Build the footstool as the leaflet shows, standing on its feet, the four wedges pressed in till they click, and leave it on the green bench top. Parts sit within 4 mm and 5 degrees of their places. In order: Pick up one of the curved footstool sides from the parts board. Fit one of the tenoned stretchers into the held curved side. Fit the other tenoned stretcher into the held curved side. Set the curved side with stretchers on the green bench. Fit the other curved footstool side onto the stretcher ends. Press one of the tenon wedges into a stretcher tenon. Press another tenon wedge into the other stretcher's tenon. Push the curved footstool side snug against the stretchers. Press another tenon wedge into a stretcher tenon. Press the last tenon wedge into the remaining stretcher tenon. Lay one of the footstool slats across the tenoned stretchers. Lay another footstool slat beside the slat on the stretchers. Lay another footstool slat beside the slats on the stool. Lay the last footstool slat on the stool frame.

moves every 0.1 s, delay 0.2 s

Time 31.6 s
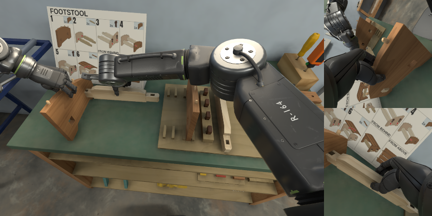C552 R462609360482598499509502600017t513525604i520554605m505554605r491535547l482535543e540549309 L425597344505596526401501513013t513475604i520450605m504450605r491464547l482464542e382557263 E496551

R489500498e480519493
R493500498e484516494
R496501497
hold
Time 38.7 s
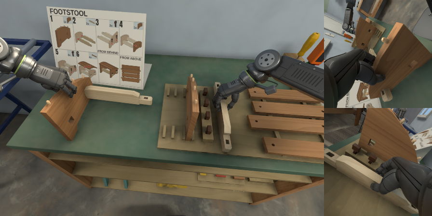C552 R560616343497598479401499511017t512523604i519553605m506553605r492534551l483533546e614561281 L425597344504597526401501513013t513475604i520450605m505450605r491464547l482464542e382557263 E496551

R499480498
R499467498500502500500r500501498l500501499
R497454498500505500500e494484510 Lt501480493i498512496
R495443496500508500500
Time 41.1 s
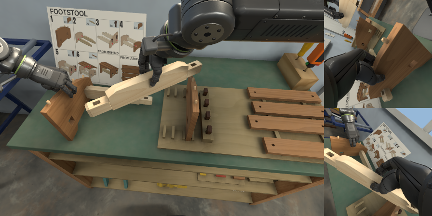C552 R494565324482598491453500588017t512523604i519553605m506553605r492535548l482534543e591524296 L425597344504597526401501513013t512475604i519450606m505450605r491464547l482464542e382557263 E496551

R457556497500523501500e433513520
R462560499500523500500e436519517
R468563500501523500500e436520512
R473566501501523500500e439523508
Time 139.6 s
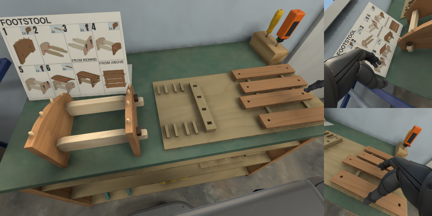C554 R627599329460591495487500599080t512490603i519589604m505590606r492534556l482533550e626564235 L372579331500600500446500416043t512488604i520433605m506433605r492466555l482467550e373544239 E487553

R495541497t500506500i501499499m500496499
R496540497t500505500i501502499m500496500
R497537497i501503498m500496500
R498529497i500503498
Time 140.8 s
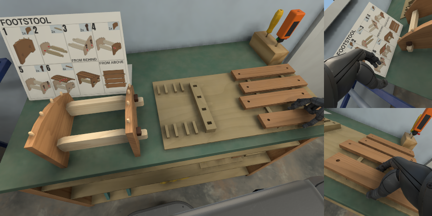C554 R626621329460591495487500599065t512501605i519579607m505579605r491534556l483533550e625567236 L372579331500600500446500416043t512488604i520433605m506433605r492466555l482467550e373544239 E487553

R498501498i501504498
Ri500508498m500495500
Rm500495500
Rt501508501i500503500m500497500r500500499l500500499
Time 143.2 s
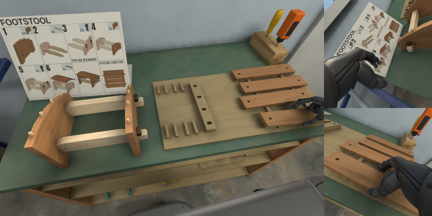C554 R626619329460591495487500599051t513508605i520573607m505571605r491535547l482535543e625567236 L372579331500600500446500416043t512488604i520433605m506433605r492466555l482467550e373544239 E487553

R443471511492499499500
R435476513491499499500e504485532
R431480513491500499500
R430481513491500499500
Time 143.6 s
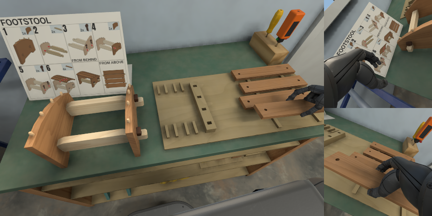C554 R615608331461591489486507599051t513508605i520573607m505571605r491535547l482535543e626563237 L372579331500600500446500416043t512488604i520433605m506433605r492466555l482467550e373544239 E487553

R430482512491500499500
R430483512491500500500
R430484512491500500500
R429485512492500500500
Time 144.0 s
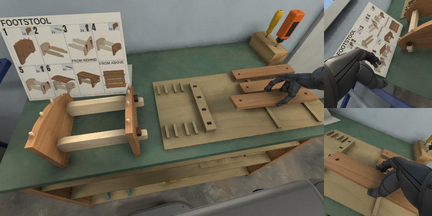C554 R593601336463590479487517598051t513508605i520573607m505571605r491535547l482535543e627558247 L372579331500600500446500416043t512488604i520433605m506433605r492466555l482467550e373544239 E487553

R429486511492500499500
R429486510493500499500
R429486510493500499500
R429486510493500500500
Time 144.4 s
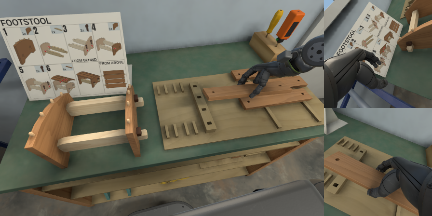C554 R570596341464588470487527595051t513508605i520573607m505571605r491535547l482535543e625551263 L372579331500600500446500416043t512488604i520433605m506433605r492466555l482467550e373544239 E487553

R429488509493500500500e465475560
R428488509494500500500e460475558
R429489509494500499500
R429489508495500499500
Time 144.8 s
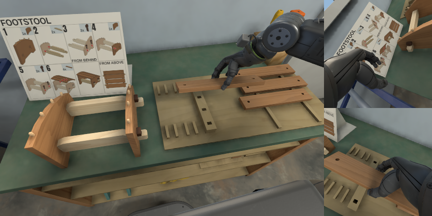C554 R547592344465585462487536593051t513508605i520573607m505571605r491535547l482535543e618544282 L372579331500600500446500416043t512488604i520433605m506433605r492466555l482467550e373544238 E487553

R428491507495500500500
R428492507495500500500
R428493506495500500500e440490541
R427494506496500500500e438492536
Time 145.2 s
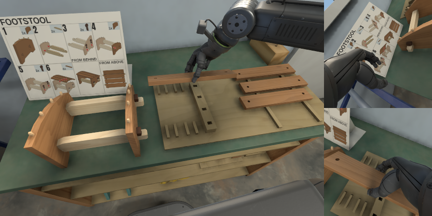C554 R524588348466583456487542590051t513508605i520573607m505571605r491535547l482535543e603536299 L372579331500600500446500416043t512488604i520433605m506433605r492466555l482467550e373544238 E487553

R427496504496500500500t501519498r500501499e437495531
R427498503496500500500e435500527
R428500503497500500500
R428503502497501500500
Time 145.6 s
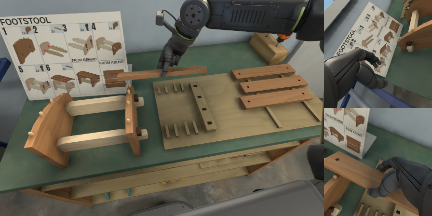C554 R500586350467581451487548587051t513508605i520573607m505571605r491535547l482535543e583531312 L372579331500600500446500416043t512488604i520433605m506433605r492466555l482467550e373544238 E487553

R428506500497501500500
R428509498497501500500e430516509
R429514496497500501500e429520505
R430518495498500501500e430524499
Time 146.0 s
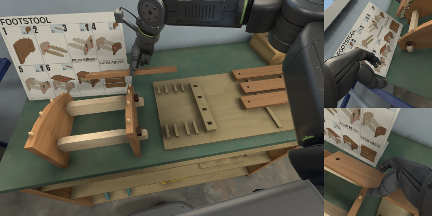C554 R477586352467578447488552585051t514508605i520573607m505571605r491536547l482535543e561531319 L372579331500600500446500416043t512488604i520433605m506433605r492466555l482467550e373544238 E487553

R438520494498500501500e436525495
R450519493e446526494
R466514494e464521494
R482509496500501501500
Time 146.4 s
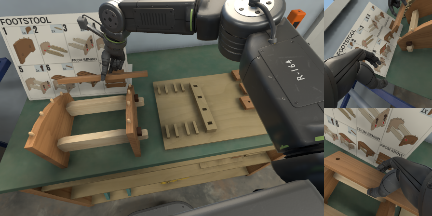C554 R454591351468576444487555582051t514508605i520573607m505571605r491536547l482535543e538536319 L372579331500600500446500416043t512488604i520433605m506433605r492466555l482467550e373543238 E487553

R493504498
hold
hold
hold
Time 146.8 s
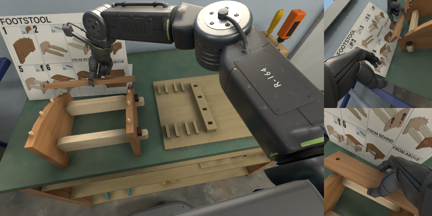C554 R445595350467575443487556582051t514508605i520573607m505571605r491536547l482535543e529540317 L373579331500600500446500416043t512488604i520433605m506433605r492466555l482467550e374543238 E487553

R500501498501499499500
R501502498502499499500
R502504497502498499500
R503505496502497499500
R502507495
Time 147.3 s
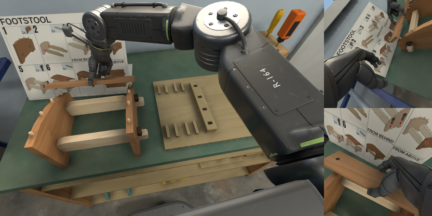C554 R445595350468576444487555582051t514508605i520573607m505571605r491536547l482535543e529540317 L373579331500600500446500416043t512488604i520433605m506433605r492466555l482467550e374543238 E487553

R502507494t499519497
R501508493
R501508493501500500500
R501507493
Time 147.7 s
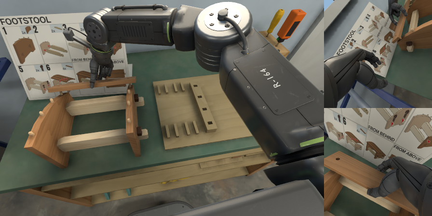C554 R446597349470577444486554583051t514508605i520573607m505571605r491536547l482535543e529540318 L373579331500600500446500416043t512488604i520433605m506433605r492466555l482467550e373543238 E487553

R500506494
hold
hold
hold
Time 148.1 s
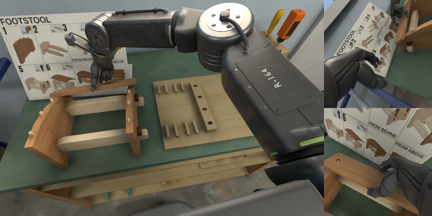C554 R446599348470578445486554583051t513508605i520573607m505571605r491536547l482535543e531541318 L373579331500600500446500416043t512488604i520433605m506433605r492466555l482467550e373543238 E487553

hold
R500502497500500501500
R501503496500501502500
hold
hold
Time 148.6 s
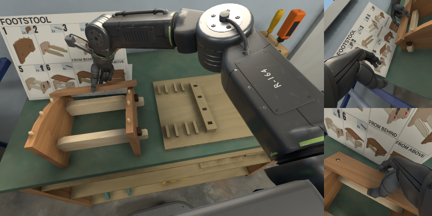C554 R446600347469577445486554583051t513508605i520573607m505571605r491536547l482535543e531541318 L372579331500600500446500416043t512488604i520433605m506433605r492466555l482467550e373543238 E487553

hold
hold
R500500498t499510500i500499500m500492499
R499499499t500499500i500499500m500499500
R499494503i500501500m500501500
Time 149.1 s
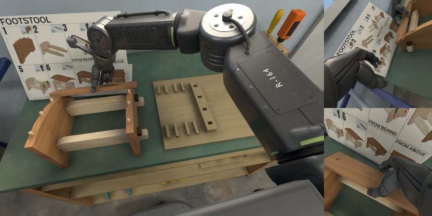C554 R447600347468577445485554583051t514508605i520573607m505571605r491536547l482535543e532541318 L373579331500600500446500416043t512488604i520433605m506433605r492466555l482467550e374543238 E487553

R500487506t500499500i500502500m500502500
R506477506502500500500t500499500i500503500m500502500
R516471504504500499500t500498500i500503501m500503500
R533471495507499498500t500495500i500504500m500504500r500500501l500500501e536476504
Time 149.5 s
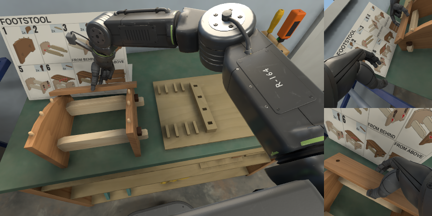C554 R447598349468577445485554583055t513506605i520574607m505573606r491536547l482535543e532541318 L373579331500600500446500416043t512488604i520433605m506433605r492466555l482467550e374543238 E487553

R549476487509499497500i500503499r500497503l500498504e553471503
R561482482510499496500t499497500r500498505l500499503e564471500
R567487483511498496500i500501499r500499503l501498503e567477496
R569491486510498495500i500499499r500500502l501499504e566483492
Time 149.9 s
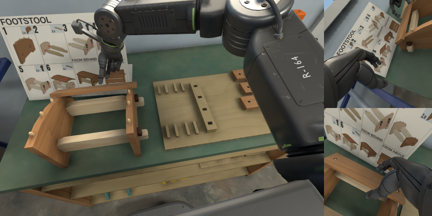C554 R458589348470582451486547587063t513502605i520579607m505577606r491534549l482534545e542533319 L373579331500600500446500416043t512488604i520433605m506433605r492466555l482467550e374544238 E487553

R569493489510498495500i500498499r500501503e565488488
R570496492509498495500e564494485
R570498495509498495500r500500502e563500483
R571500498508499495500r500500502l500500501e562505480
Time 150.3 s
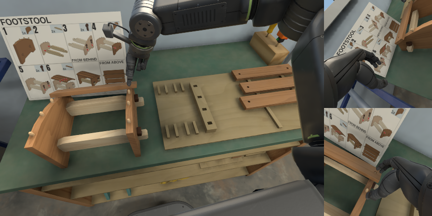C554 R481586344474589462487536592064t513501605i520577605m505577606r492534553l482532549e563523316 L372579331500600500446500416043t512488604i520433605m506433605r492466555l482467550e373544238 E487553

R570501500507499495500e560509477
R570503502507499495500r500500501e558513474
R570505504507499495500e555517472
R570507505507499495500e552521470
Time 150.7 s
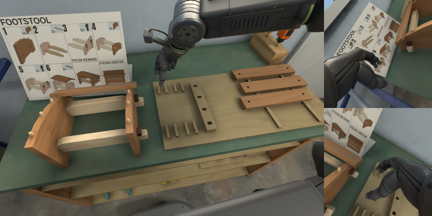C554 R504586344479593470487527595064t513501605i520577605m505577606r492534555l482532550e584522309 L372579331500600500446500416043t512488604i520433605m506433605r492466555l482467550e373544238 E487553

R570508506506498495500e549524468
R569509507506498495500e544526467
R569511508506499495500
R569512508506499495500
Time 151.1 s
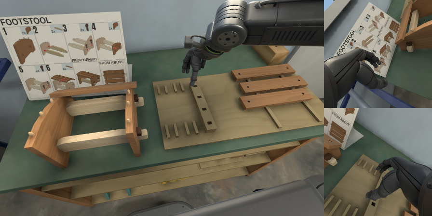C554 R528588347483596478487520597064t513501605i520577605m505577606r492534555l482532550e602527298 L372579331500600500446500416043t512488604i520433605m506433605r492466555l482467550e373544238 E487553

R569513509505499495500
R569514508505499495500
R569516508505499495500
R568517507505499495500
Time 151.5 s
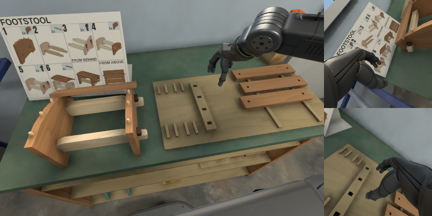C554 R551591350488598484486515598064t513501605i520577605m505577606r492534555l482532550e615537285 L372579331500600500446500416043t512488604i520433605m506433605r492466555l482467550e373544239 E487553

R568518506505499495500
R568519504505499496500
R567520502505499496500
R566521500505499496500
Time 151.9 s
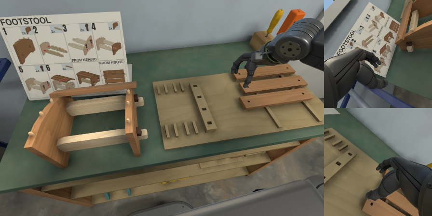C554 R574597353493599489485510598064t513501605i520577605m505577606r492534555l482532550e622547272 L372579331500600500446500416043t512488604i520433605m506433605r492466555l482467550e373544239 E487553

R566523497505500496500
R565524492505500496500
R563525488505500496500
R553522486504499497500e502510484
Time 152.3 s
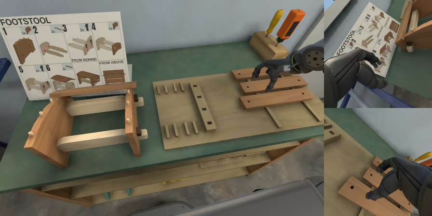C554 R596604354497600495485505599064t513501605i520577605m505577606r492534555l482532550e626554262 L372579331500600500446500416043t512488604i520433605m506433605r492466555l482467550e373544239 E487553

R541518487503499498500e501507490
R524511491e500503498
R511506495501500499500e499500506
R502502497e499497509
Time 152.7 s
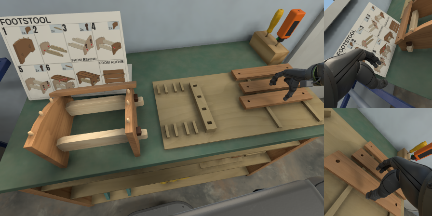C554 R613611351499600499484501599064t513501605i520577605m505577606r492534555l482532550e627558252 L372578331500600500446500416043t512488604i520433605m506433605r492466555l482467550e373543239 E487553

hold
hold
hold
R497506498
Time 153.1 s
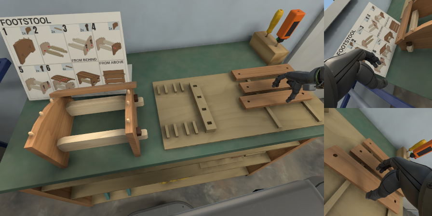C554 R615612350500600500484500599064t513501605i520577605m505577606r492534555l482532550e627560251 L372579331500600500446500416043t512488604i520433605m506433605r492466555l482467550e373544239 E487553

R497511497
R497515497
R497515497e500488515
R497513498
R497511498
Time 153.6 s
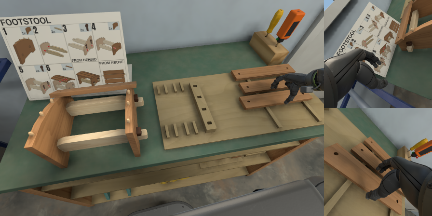C554 R615615350500600500484500599064t513501605i520577605m505577606r492534555l482532550e627559251 L372579331500600500446500416043t512488604i520433605m506433605r492466555l482467550e373544239 E487553

R497509498
R498507498
R498505497
R498503498
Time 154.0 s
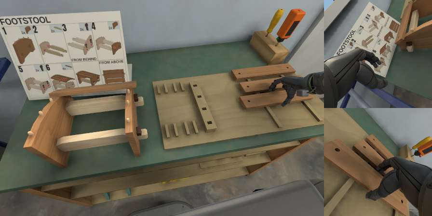C554 R615618350500600500484500599064t513501605i520577605m505577606r492534555l482532550e627557252 L372578331500600500446500416043t512488604i520433605m506433605r492466555l482467550e373543239 E487553

hold
hold
hold
Rm500501500
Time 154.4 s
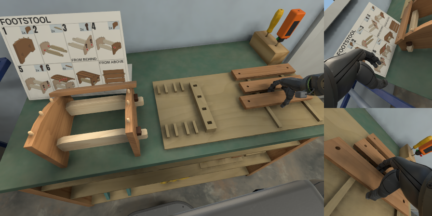C554 R615620350500600500484500599063t513501605i520577605m505577605r492534555l482532550e627557253 L372578331500600500446500416043t512488604i520433605m506433605r492466555l482467550e373543239 E487553

hold
Rm500502499
R497501497t500504500i500494500m500495500
Rm500495500
Rt500504500i500494500m500495500
R498501498t500504500i500501500m500495500
Rt500504500m500495500
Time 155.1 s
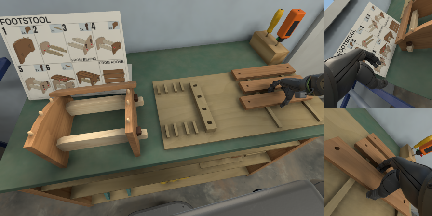C554 R615620350500600500484500599057t513503605i520573605m505574605r492534555l482532550e627557253 L372578331500600500446500416043t512488604i520433605m506433605r492466555l482467550e373543239 E487553

Rt500499500i500499500m500499500
Rt500506500i500495500m500498500r500500499l500501499
R498500497t500512500i499492500m500495499r500500497l501500498
R498499497t501516499i499492500m500493499l501500498
R498494497r500500498l501500498
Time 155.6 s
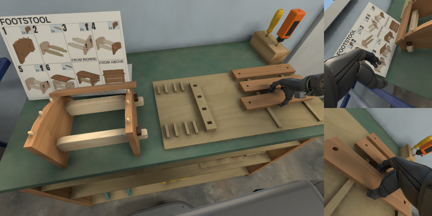C554 R615620350500600500484500599054t513505605i520571605m505571605r492534555l482533550e627557253 L372578331500600500446500416043t512488604i520433605m506433605r492466555l482467550e373543239 E487553

R497486498t501516499i500491500m500492499r500500498l501500498
R490475498r500500498l500500498
R480467497r500500498l500500498
R464465496499500500500i499492499r500500498l500500498
